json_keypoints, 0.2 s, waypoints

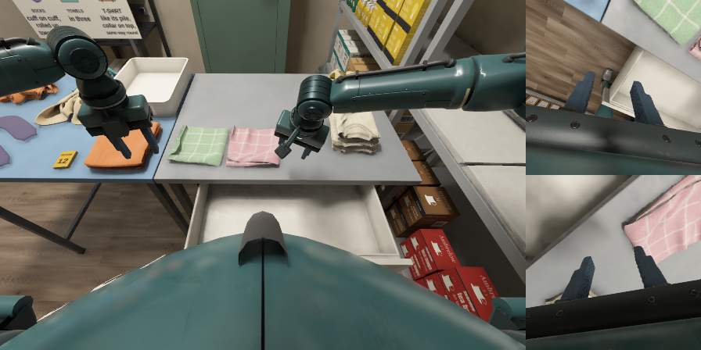R 507 -81 928, 32 6 -95, 35 92 17, 56. L 446 280 991, 0 0 -100, 26 -97 0, 50. Base. Head 0 53. Camera 104 0 1345, 61 0 -79, 0 -100 0
{"right": {"points": [469.4, -88.2, 1042.0, 494.1, -116.0, 921.8, 520.7, -46.5, 934.9]}, "left": {"points": [446.0, 279.6, 1110.7, 454.8, 245.6, 990.7, 436.7, 313.6, 990.7]}, "base": [0.0, 0.0, 0.000], "head": [0.000, 0.919]}

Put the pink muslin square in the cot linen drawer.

{"right": {"points": [492.1, -81.2, 1031.3, 520.9, -109.3, 911.5, 541.5, -33.7, 925.1]}, "left": {"points": [446.1, 279.5, 1110.6, 454.9, 245.6, 990.6, 436.8, 313.5, 990.7]}, "base": [-0.1, 0.0, 0.000]}
